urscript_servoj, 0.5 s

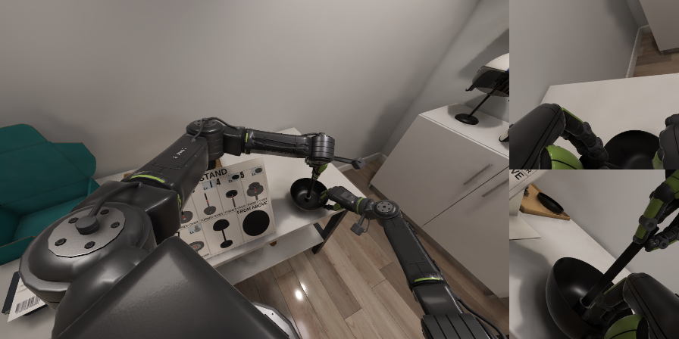R joints 47 5 -50 46 92 -47 -71, 571 68 51, 10 35 -93, 25 90 37, 0, tips 15 38 124, 24 50 124, 7 52 126, -10 43 56, -22 41 51. L joints 75 32 -86 91 41 -77 78, 584 139 170, 0 0 -100, -97 -23 0, 6, tips 17 -35 124, 23 -53 124, 6 -58 125, -10 -41 57, -21 -40 52. Torso joints 464. Base. Head 37 46. Camera 88 49 673, 55 41 -73, 60 -80 0
servoj([0.8283, 0.0828, -0.8673, 0.8050, 1.6064, -0.8229, -1.2431]) # right
rq_move(255) # right
set_thumb([0.015, 0.038, 0.124]) # right
set_index([0.024, 0.050, 0.124]) # right
set_middle([0.007, 0.052, 0.126]) # right
set_ring([-0.010, 0.043, 0.056]) # right
set_little([-0.022, 0.041, 0.051]) # right
servoj([1.3060, 0.5588, -1.4979, 1.5954, 0.7129, -1.3372, 1.3618]) # left
rq_move(240) # left
set_thumb([0.017, -0.035, 0.124]) # left
set_index([0.023, -0.053, 0.124]) # left
set_middle([0.006, -0.058, 0.125]) # left
set_ring([-0.010, -0.041, 0.057]) # left
set_little([-0.021, -0.040, 0.052]) # left
set_torso([0.464])
set_base([0.000, 0.000, 0.0000])
set_head([0.6442, 0.8098])

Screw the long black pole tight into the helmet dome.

servoj([0.8299, 0.0821, -0.8674, 0.8029, 1.6061, -0.8240, -1.2422]) # right
rq_move(254) # right
set_thumb([0.016, 0.049, 0.120]) # right
set_index([0.021, 0.043, 0.121]) # right
set_middle([0.006, 0.045, 0.123]) # right
set_ring([-0.011, 0.042, 0.056]) # right
set_little([-0.021, 0.041, 0.051]) # right
servoj([1.3699, 0.7080, -1.5728, 1.4947, 1.3064, -0.7865, 0.2034]) # left
rq_move(255) # left
set_thumb([0.012, -0.042, 0.122]) # left
set_index([0.023, -0.052, 0.123]) # left
set_middle([0.006, -0.052, 0.123]) # left
set_ring([-0.010, -0.043, 0.056]) # left
set_little([-0.022, -0.042, 0.051]) # left
set_torso([0.463])
set_base([0.000, 0.000, 0.0002])
